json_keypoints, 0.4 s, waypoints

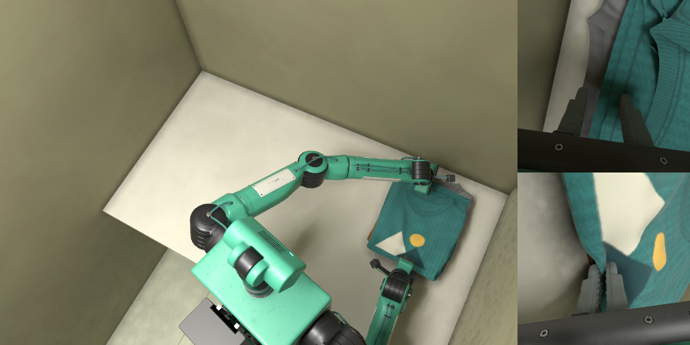R 492 -202 48, 66 19 -73, 71 18 69, 7. L 792 -92 64, 41 -15 -90, -88 -33 -34, 36. Base. Camera -40 -313 1792, 23 39 -89, 69 -71 -13
{"right": {"points": [412.7, -224.4, 135.4, 482.7, -204.5, 39.1, 501.4, -199.8, 57.3]}, "left": {"points": [743.4, -73.9, 172.0, 767.4, -100.7, 54.1, 816.7, -82.5, 73.3]}, "base": [0.0, 0.0, 0.000]}

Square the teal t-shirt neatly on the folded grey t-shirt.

{"right": {"points": [402.3, -226.7, 138.6, 471.9, -207.2, 41.8, 491.7, -202.2, 61.1]}, "left": {"points": [743.5, -74.3, 166.0, 768.3, -100.7, 48.2, 817.7, -82.3, 67.9]}, "base": [0.0, -0.4, -0.001]}
